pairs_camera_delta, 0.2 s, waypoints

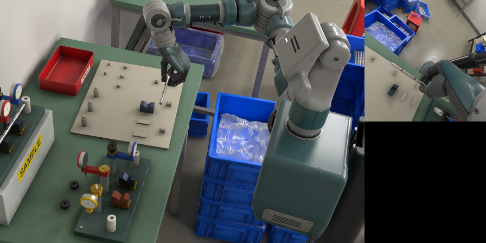R -42 -125 1631, -37 68 64, 92 36 15, 4, tips 15 37 125, 24 56 125, 7 56 126, -10 42 56, -22 42 51. Base. Camera 1183, 10 -74 -67

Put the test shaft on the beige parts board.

position x=+3 y=+14 z=+43 rotation rx=+1.2 ry=+0.4 rz=+0.1 grip=-4 thumb thumb_x=+1 thumb_y=+14 thumb_z=-5 index index_x=-2 index_y=-7 index_z=-3 middle middle_x=-1 middle_y=-7 middle_z=-3 ring ring_x=+0 ring_y=-1 ring_z=+0 little little_x=+1 little_y=-1 little_z=+1 | base forward=+0 left=+0 turn_left=+0.0
